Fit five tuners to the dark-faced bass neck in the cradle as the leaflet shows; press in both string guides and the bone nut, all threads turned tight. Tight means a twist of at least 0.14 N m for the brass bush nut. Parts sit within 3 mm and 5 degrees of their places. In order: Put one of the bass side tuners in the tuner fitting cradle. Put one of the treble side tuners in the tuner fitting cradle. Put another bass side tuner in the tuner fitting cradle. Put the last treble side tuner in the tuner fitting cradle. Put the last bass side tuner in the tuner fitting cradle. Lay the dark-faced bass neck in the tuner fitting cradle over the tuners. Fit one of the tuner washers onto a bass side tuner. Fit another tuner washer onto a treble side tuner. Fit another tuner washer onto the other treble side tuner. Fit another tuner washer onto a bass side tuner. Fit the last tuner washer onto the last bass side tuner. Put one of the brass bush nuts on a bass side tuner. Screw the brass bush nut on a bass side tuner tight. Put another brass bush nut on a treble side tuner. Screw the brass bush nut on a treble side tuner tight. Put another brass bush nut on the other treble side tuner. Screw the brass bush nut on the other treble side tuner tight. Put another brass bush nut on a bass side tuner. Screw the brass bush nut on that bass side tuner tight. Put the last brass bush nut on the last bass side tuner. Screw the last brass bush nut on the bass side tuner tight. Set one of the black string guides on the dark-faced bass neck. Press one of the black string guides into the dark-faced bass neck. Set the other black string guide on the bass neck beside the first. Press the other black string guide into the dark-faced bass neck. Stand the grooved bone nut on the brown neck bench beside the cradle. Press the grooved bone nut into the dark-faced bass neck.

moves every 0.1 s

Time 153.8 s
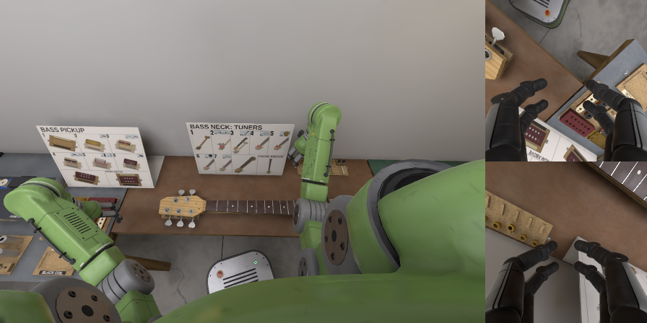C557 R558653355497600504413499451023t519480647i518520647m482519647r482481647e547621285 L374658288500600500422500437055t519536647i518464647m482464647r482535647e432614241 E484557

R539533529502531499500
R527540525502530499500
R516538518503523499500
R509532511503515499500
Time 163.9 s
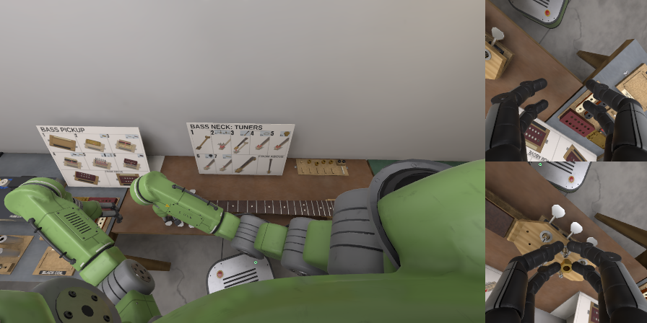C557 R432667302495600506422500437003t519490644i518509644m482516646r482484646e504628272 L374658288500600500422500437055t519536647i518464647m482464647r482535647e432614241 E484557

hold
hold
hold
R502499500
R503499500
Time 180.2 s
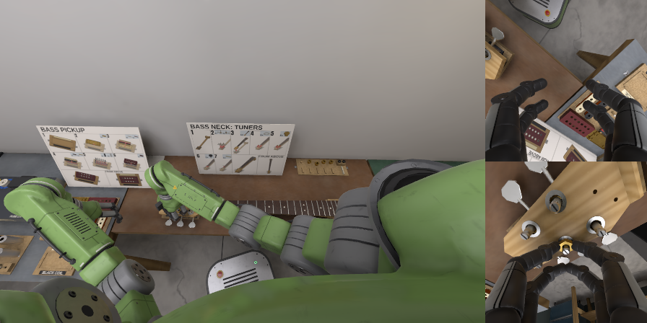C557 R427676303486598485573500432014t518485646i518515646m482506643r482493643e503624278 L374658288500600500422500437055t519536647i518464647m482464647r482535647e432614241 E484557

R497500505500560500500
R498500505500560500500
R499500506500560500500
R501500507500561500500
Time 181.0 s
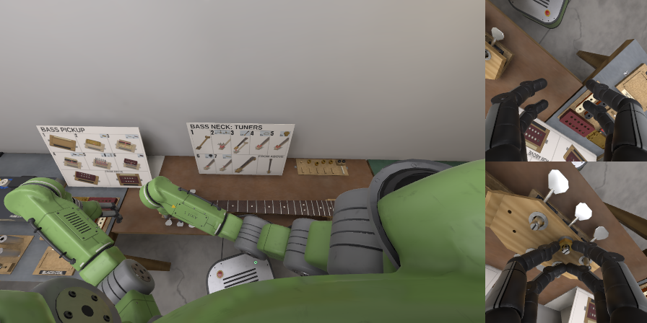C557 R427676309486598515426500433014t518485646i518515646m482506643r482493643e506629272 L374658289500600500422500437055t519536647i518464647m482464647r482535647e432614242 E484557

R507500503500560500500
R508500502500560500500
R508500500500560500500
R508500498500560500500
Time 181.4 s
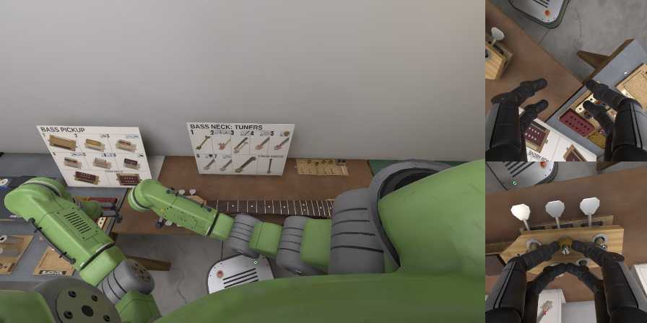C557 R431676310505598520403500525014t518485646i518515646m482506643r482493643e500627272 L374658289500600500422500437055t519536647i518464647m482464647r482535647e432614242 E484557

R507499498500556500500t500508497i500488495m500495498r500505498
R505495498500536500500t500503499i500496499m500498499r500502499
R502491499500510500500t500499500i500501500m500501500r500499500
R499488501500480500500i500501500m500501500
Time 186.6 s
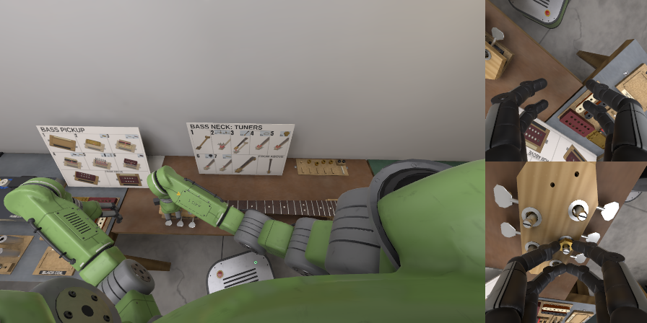C557 R426676306480598496518500402014t518485646i518515646m482506642r482493643e506627275 L374658288500600500422500437055t519536647i518464647m482464647r482535647e432614241 E484557

R501500506500560500500
R502500506500560500500
R503500506500560501500
R505500505500560501500
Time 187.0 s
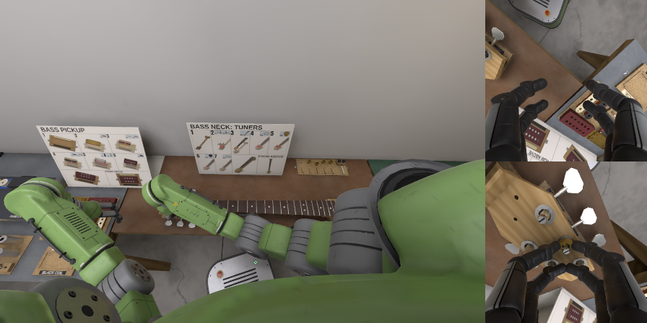C557 R426676309484598513436500423014t518485646i518515646m482506642r482493643e507629272 L374658288500600500422500437055t519536647i518464647m482464647r482535647e432614241 E484557

R506500504500560500500
R506500503500561500500
R507500501500561500500
R508500500500561500500
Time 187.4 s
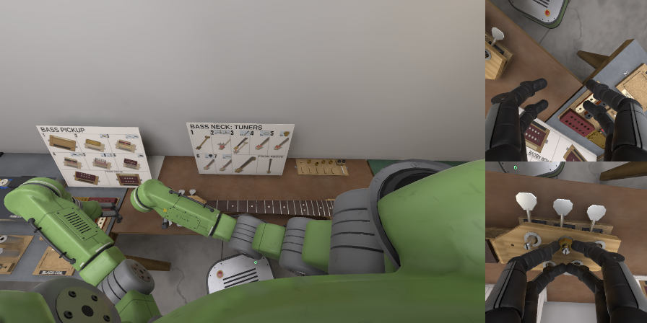C557 R429676310498598521401500490014t518485646i518515646m482506642r482493643e502627271 L374658289500600500422500437055t519536647i518464647m482464647r482535647e432614242 E484557

R508500499500560500500
R507499498500556500500t500509497i501487495m500496499r500504499
R504495498500536500500t500503499i500496499m500499500r500501500
R502491499500510500500t500499500i500501500m500501500r500499500
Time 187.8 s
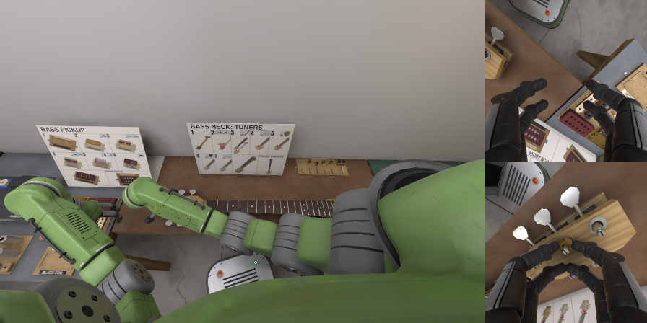C557 R432675310513598516420501560015t518484647i518515646m482506643r482493643e497624273 L374658288500600500422500437055t519536647i518464647m482464647r482535647e433614241 E484557

R499488501500479501500i500501500
R497490501500455501500t500499499i500503500m500502499r500498499
R496494500500444500500t500496500i500504500m500507501r500494501
R495497500500442500500m500509503r500491503
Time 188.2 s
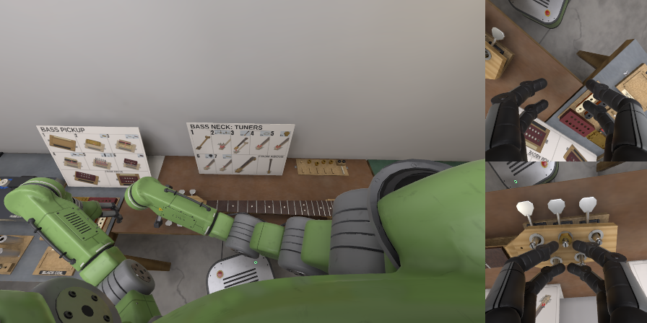C557 R430672310500598521400500500020t518481647i518518646m482510643r482489643e500625272 L374658288500600500422500437055t519536647i518464647m482464647r482535647e432614241 E484557

R494499499500442500500m500509503r500491503
R494500498500443500500m500507502
R495500496500443500500i500501500m500504501r500496501
R497500495500442501500m500503501r500498501
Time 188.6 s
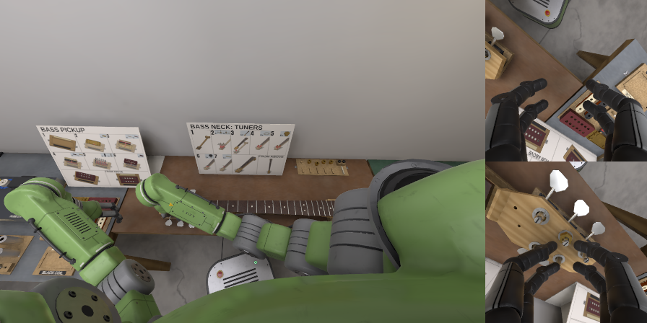C557 R427672309485598514434500425023t518480647i518519646m482518646r482481646e505627272 L374658288501600500422500437055t519536647i518464647m482464647r482535647e432614241 E484557

R498499493500442501500
R499499493500442500500
R500499493500442500500
R501499493500442500500
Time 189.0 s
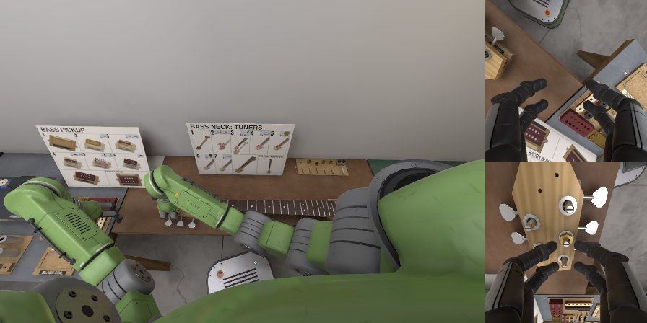C557 R425672306480598497513500401023t518480647i518520646m482519646r482481646e506626274 L374658288500600500422500437055t519536647i518464647m482464647r482535647e432614241 E484557

R503499493500443500500
R505499493500443501500
R506499494500442501500
R506499495500442500500
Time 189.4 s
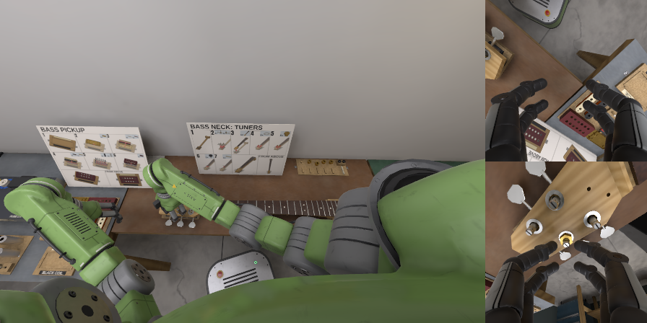C557 R427672303488598483583500444023t518480647i518520646m482519646r482481646e503622277 L374658288500600500422500437055t519536647i518464647m482464647r482535647e432614241 E484557

R507499497500442500500
R508500498500442500500
R508503499500442500500
R507505500500446500500
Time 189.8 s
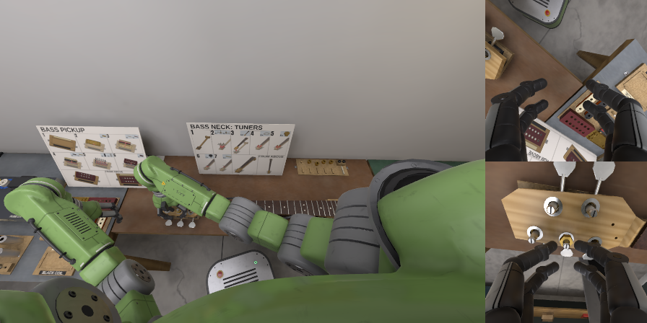C557 R431673302505598480597500524023t518480647i518520646m482519646r482481646e497615280 L374658288500600500422500437055t519536647i518464647m482464647r482535647e432614241 E484557

R505507500500465500500
R503508500t500503500i500498500m500498500r500502500
R502506499t500505500i500496500m500496500r500505500
Rt500505500m500496500
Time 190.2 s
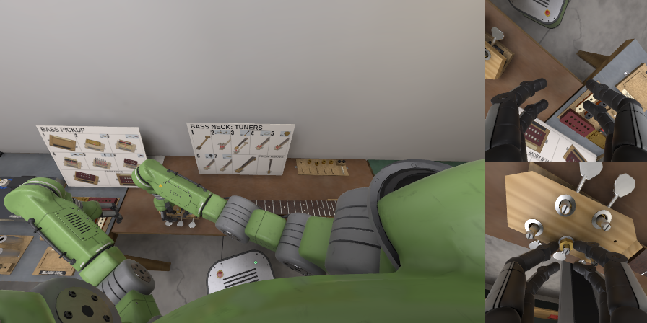C557 R431676302510598481590500544018t518484647i518518646m482517646r482483646e495613280 L374658288500600500422500437055t519536647i518464647m482464647r482535647e433614241 E484557

R502500500t500504500i500496500m500496500r500505500
Rt500502499i500497499m500498499r500502499
Rt500507497i500491497m500492497r500508497
R501501499t500511495i500485494m500487494r500513494
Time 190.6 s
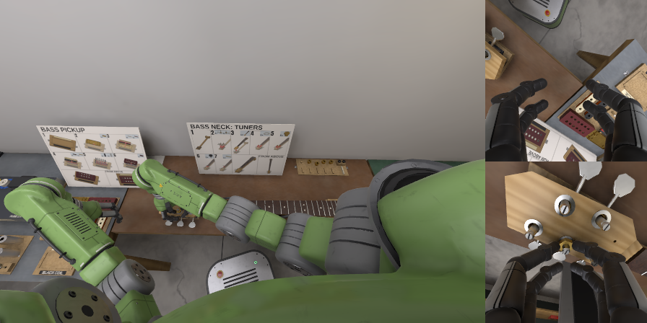C557 R431676303509598481590500544015t518485646i518516646m482511645r482490645e495614280 L374658288500600500422500437055t519536647i518464647m482464647r482535647e432614241 E484557

Rt500512495m500487494r500513494
R501500499500503500500i500484493m500491496r500509496
R499500499500523500500i500484494m500493498
R496500499500545500500
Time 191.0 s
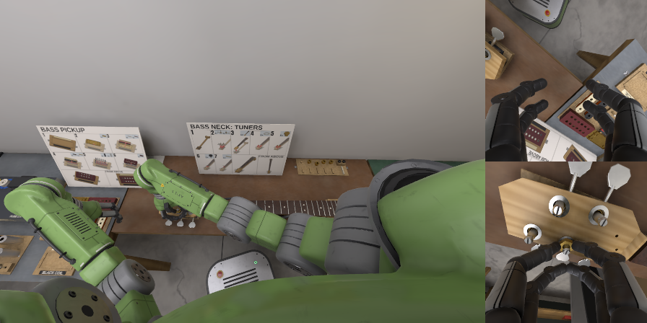C557 R431676302507598480595500532014t518486646i518516646m482506643r482494643e496615280 L374658288500600500422500437055t519536647i518464647m482464647r482535647e432614241 E484557

R495500499500556500500
R495500500500558500500
R495500502500558500500
R495500503500558500500
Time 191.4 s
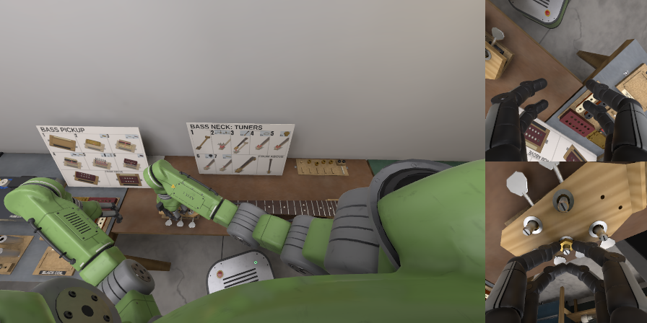C557 R427676303489598483582499443014t518486646i518516646m482506643r482494643e502622278 L374658288500600500422500437055t519536647i518464647m482464647r482535647e432614241 E484557

R496500504500558500500
R497499504500558501500
R498499505501558501500
R499500506500558500500
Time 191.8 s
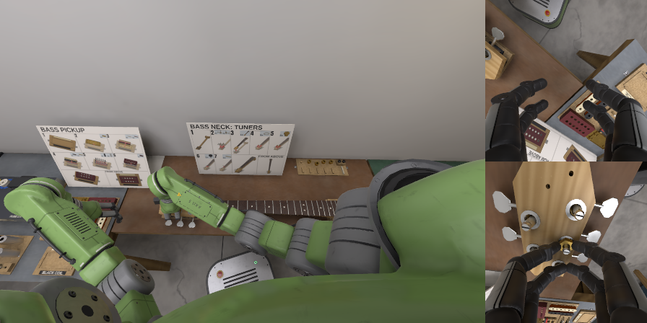C557 R426676305480598496521500402014t518486646i518516646m482506643r482494643e507627274 L374658288500600500422500437055t519536647i518464647m482464647r482535647e432614241 E484557

R501500506500558500500
R502500506500558500500
R503499505500558500500
R504499505500558500500
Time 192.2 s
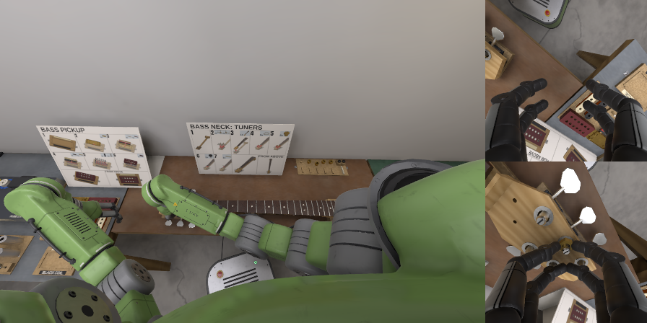C557 R427676309485598514433500426014t518485646i518515646m482506643r482494643e507628272 L374658288500600500422500437055t519536647i518464647m482464647r482535647e432614241 E484557

R505500504501558500500
R506500503501558500500
R507500501500558500500
R507500500500558500500
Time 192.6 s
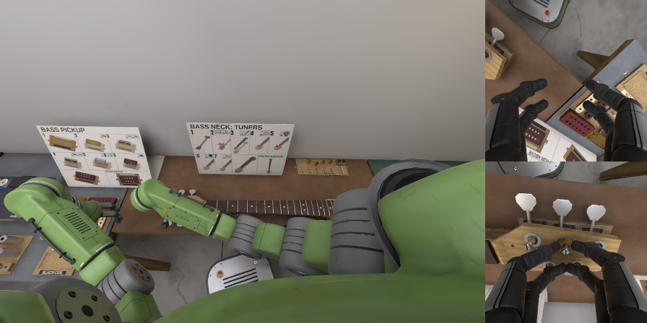C557 R429676310500598520400500501014t518485646i518515646m482506643r482494643e502627272 L374658289500600500422500437055t519536647i518464647m482464647r482535647e432614242 E484557

R507500499500558500500
R507499498500554500500t501509497i499489496m500495498r500505498
R505495498500535500500t500503499i500496499m500498499r500502499
R502491500501510500500t500500499i500501500m500501500r500499500
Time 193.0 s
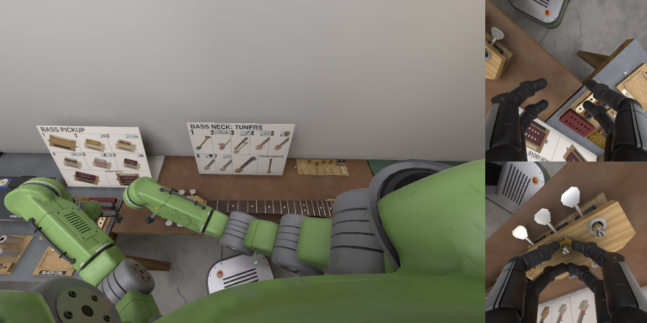C557 R432675309512598516419500559015t518484647i518515646m482506643r482494643e497624273 L374658288500600500422500437055t519536647i518464647m482464647r482535647e433614241 E484557

R498488501500479500500t500499500i500501500r500499500
R497489501500455500500t500498500i500503500m500502500r500498500
R496494500500444500500t500496500i500504500m500504500r500496500
R495498499500442500500t500497500m500508502r500492502
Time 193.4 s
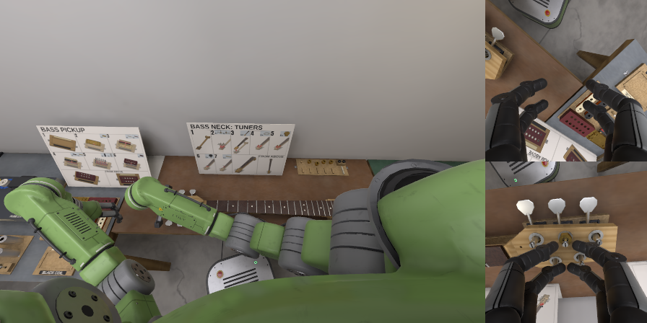C557 R430672310500598521400500499020t518481646i518517646m482510643r482490643e500625272 L374658288500600500422500437055t519536647i518464647m482464647r482535647e432614241 E484557

R494499499500442500500m500509502r500491502
R494500498500442500500i500502501m500508503r500492503
R495499496500443501500
R497500495500443501500m500503501r500497501
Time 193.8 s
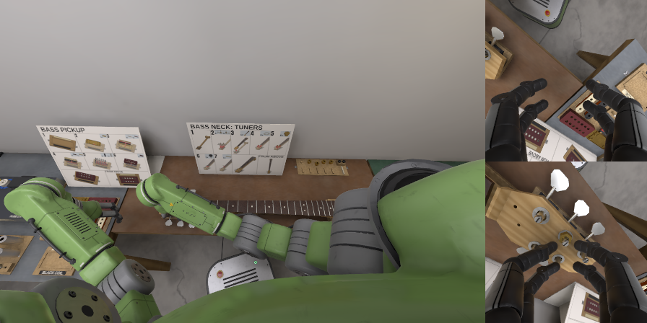C557 R426672309484598513435500424023t518481646i518520647m482518646r482482646e506627272 L374658288501600500422500437055t519536647i518464647m482464647r482535647e432614241 E484557

R498499493500442500500
R500499493500442500500
R500499493500442500500m500501500
R502500493500442500500
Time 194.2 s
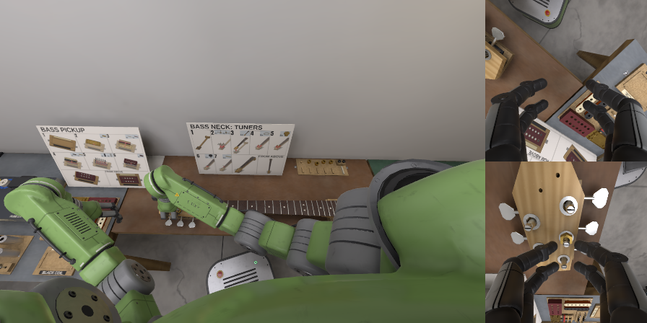C557 R425672306480598497515500401023t518480646i518520647m482519646r482481646e506626274 L374658288500600500422500437055t519536647i518464647m482464647r482535647e432614241 E484557

R503499493500442500500
R504500494500443500500
R505499494500442501500
R507499495500442501500
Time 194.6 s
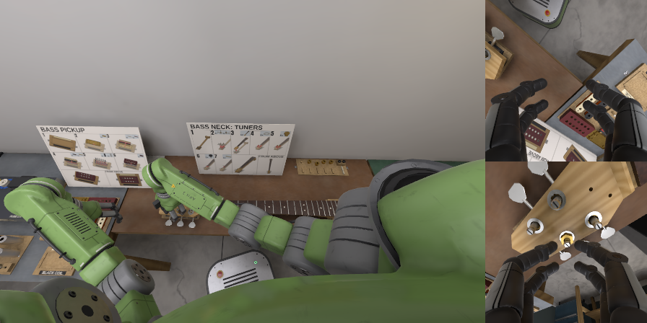C557 R427672303487598484577500437023t518480646i518520647m482520646r482481646e503622277 L374658288500600500422500437055t519536647i518464647m482464647r482535647e432614241 E484557

R508499496500442500500
R508499498500442500500
R507502499500441500500
R507505500500446500500
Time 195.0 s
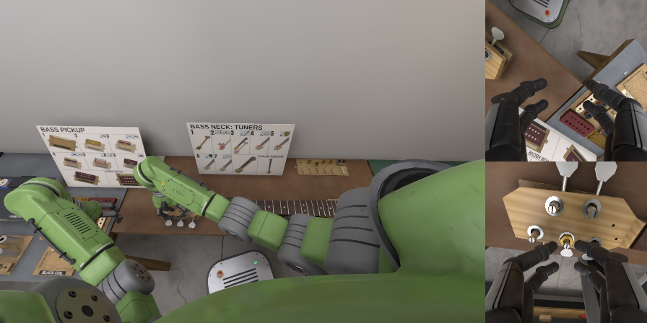C557 R430672302503598479599500517023t518480646i518520647m482520646r482481646e497615280 L374658288500600500422500437055t519536647i518464647m482464647r482535647e432614241 E484557

R505507500500466500500
R503508500500487500500t501502500i500497500m500498500r500502500
R502507500t501504500i500494500m500495500r500504500
Rt500504500r500504500
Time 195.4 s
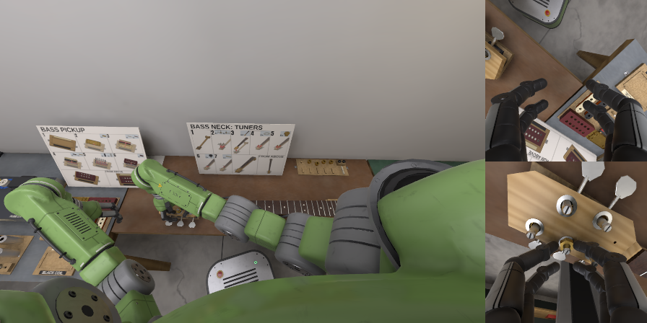C557 R431675303510598481589500546020t519482646i518518647m482518646r482482646e495613280 L374658288500600500422500437055t519536647i518464647m482464647r482535647e433614241 E484557

Rt500504500i500499500m500495500r500504500
Rt500501499i500495498m500497499r500503499
R501501499t500506498i500489496m500492497r500508497
Rt500510496i500483493m500487494r500513494
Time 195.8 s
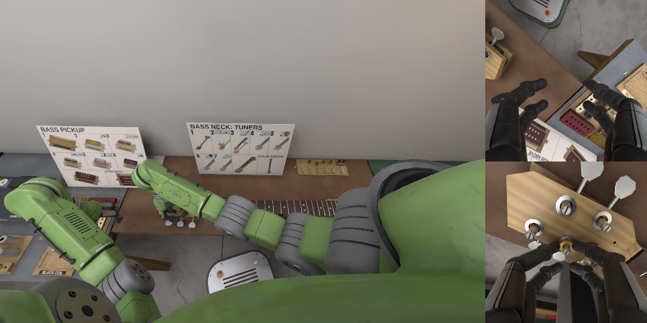C557 R431676303510598481589500546016t518484646i518516646m482513645r482487645e494613280 L374658288500600500422500437055t519536647i518464647m482464647r482535647e432614241 E484557

R501500499500504501500t500513494i500479491m500484492r500516492
R499500499500523501500t500520490i500469484m500478488r500522488
R496500498500544500500i500469484
R495500499500555500500t500518491i500472486m500484491r500516491
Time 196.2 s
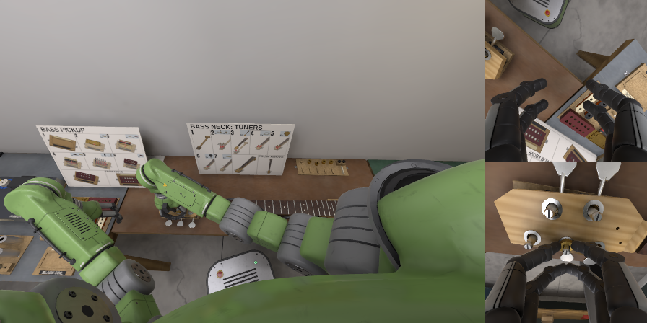C557 R430676302503598480599500515013t518486645i518515646m482505642r482495642e497616280 L374658288500600500422500437055t519536647i518464647m482464647r482535647e432614241 E484557

R494499500500557500500t500519490i500470484m500481489r500518490
R494499501500557500500m500482489
R495500502500558500500
R495499504500557501500t500520490i500469483m500481489r500519489
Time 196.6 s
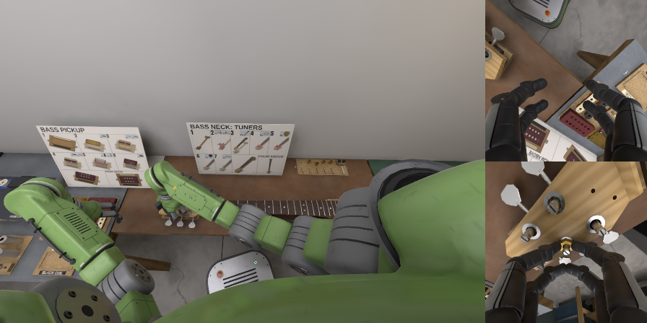C557 R427676303487598484577500436013t518486645i518515646m482505642r482495642e503623277 L374658288500600500422500437055t519536647i518464647m482464647r482535647e432614241 E484557

R496499504500557501500
R498499505500557500500i500468482m500480488r500520488
R498499506500557500500i500468483
R500499506500558500500
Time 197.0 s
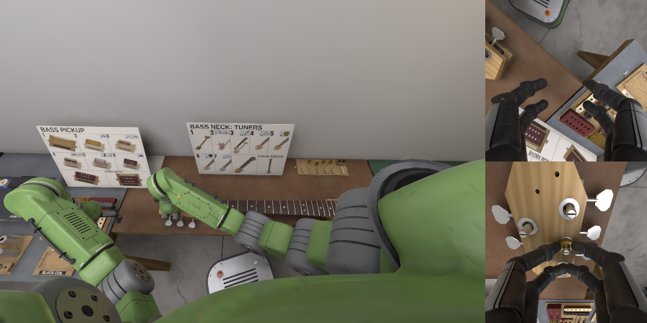C557 R425676307480598501494499400012t518486645i518515646m482505642r482495642e507627274 L374658288500600500422500437055t519536647i518464647m482464647r482535647e432614241 E484557

R501499506501557500500r500520489
R502499506501557500500
R503499505501557500500
R505499505501558500500
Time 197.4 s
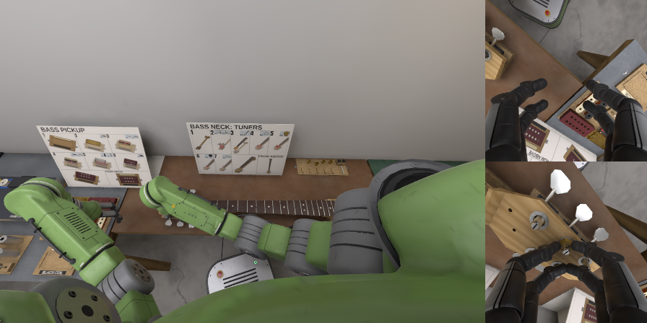C557 R427676309488598516421500438012t518486645i518514646m482505642r482495642e506628272 L374658289500600500422500437055t519536647i518464647m482464647r482535647e432614242 E484557

R505499504501558500500
R506499503501558500500
R507499502500558500500
R507499500500557500500t500522489r500520488
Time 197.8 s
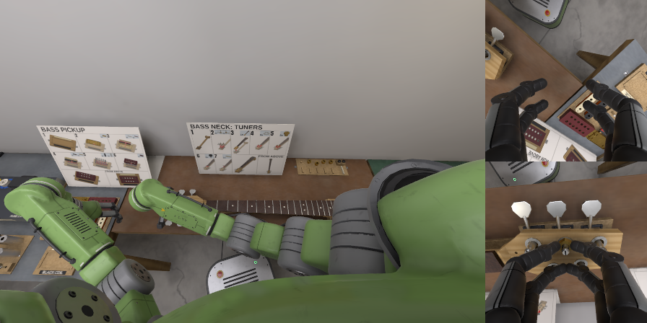C557 R430676310501598520400500507012t518485646i518514646m482505642r482495642e501626272 L374658289500600500422500437055t519536647i518464647m482464647r482535647e432614242 E484557

R507498499501553500500t500517492i500476488m500484491r500516491
R504495499501534500500t500506498i500492497m500494498r500506498
R502491501500511500500t500499500i500501500m500501500r500499500
R499488502500483500500t500499500m500501500r500499500
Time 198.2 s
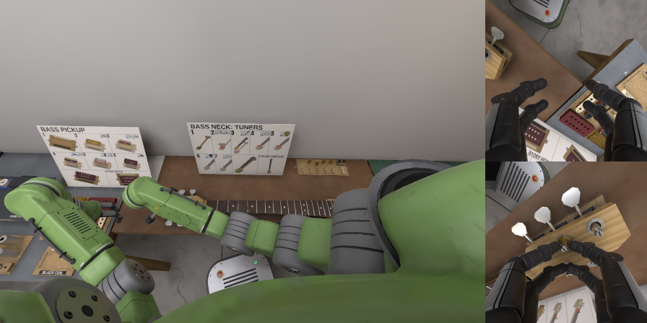C557 R432674310510598518414500551011t518485646i518512645m482507643r482493643e497624273 L374658288500600500422500437055t519536647i518464647m482464647r482535647e433614241 E484557

R497489501500461500500t500498500i500504501m500501500r500498500
R496493500500451500500t500497500i500504501m500501500
R496498500500449500500i500504501m500507502r500493502
R496503499500450500500t500498501i500504501m500509503r500491503
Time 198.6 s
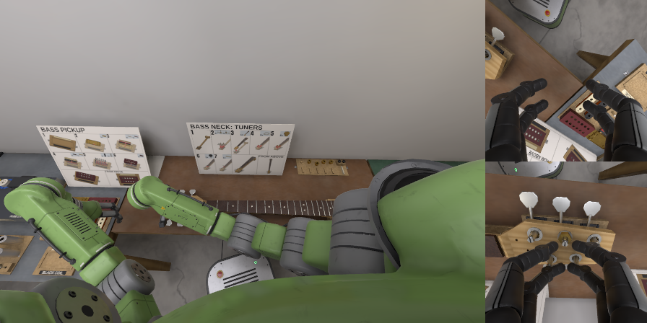C557 R429672311496598520401500483019t518482646i518517646m482510644r482489644e501626272 L374658288500600500422500437055t519536647i518464647m482464647r482535647e432614241 E484557

R496506498501453500500m500509503r500491503
R497508498501470500500m500507502r500494502
R500510499r500496501
R501508499i500501500
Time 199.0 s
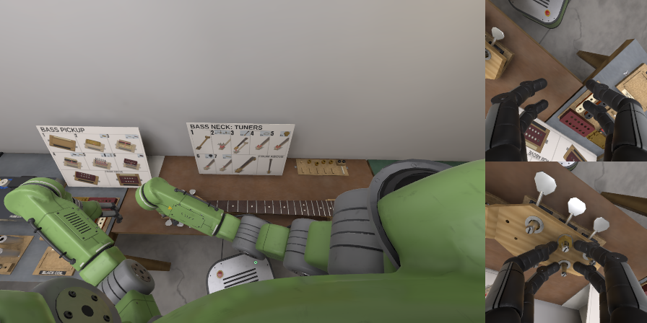C557 R427676310490598518414500449022t518481647i518519646m482518646r482482646e505628271 L374658288500600500422500437055t519536647i518464647m482464647r482535647e432614241 E484557

R501505499t500503500i500497500m500498500r500502500
R502504499500500500500t500505500i500496500m500496500r500504500
hold
Rt500506500i500495500m500496500r500504500
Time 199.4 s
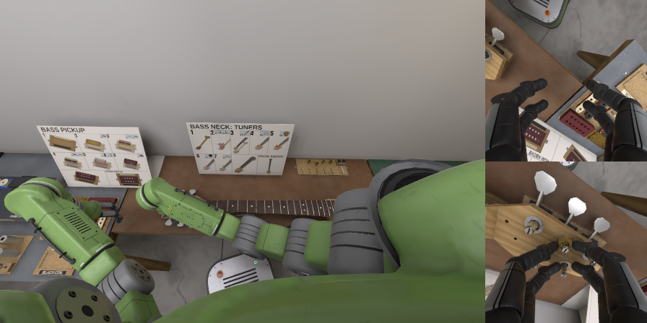C557 R427676310490598518414500449017t518483647i518516646m482515646r482485646e504628272 L374658289500600500422500437055t519536647i518464647m482464647r482535647e432614242 E484557

Ri500501500m500496500r500504500
Rt500501499i500501500m500496500r500504500
Rm500496500r500504500
Rm500496500r500504500
